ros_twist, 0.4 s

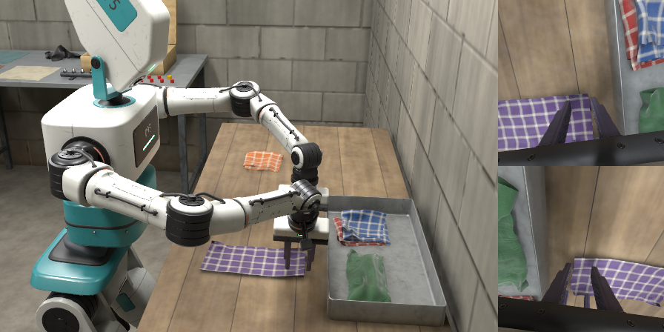R 534 -61 34, -4 37 -93, -100 -2 4, 42. L 531 32 34, -4 0 -100, 100 2 -4, 42. Base. Camera 571 -1337 876, -12 91 -41, 99 13 0

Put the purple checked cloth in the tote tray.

right_twist: {linear: {x: 0.000, y: 0.000, z: -0.040}, angular: {x: 0.00, y: 0.00, z: 0.00}}
right_gripper: {position: 0.042}
left_twist: {linear: {x: 0.000, y: 0.000, z: -0.047}, angular: {x: 0.00, y: 0.00, z: 0.00}}
left_gripper: {position: 0.042}
cmd_vel: {linear: {x: 0.000, y: 0.000}, angular: {z: 0.000}}
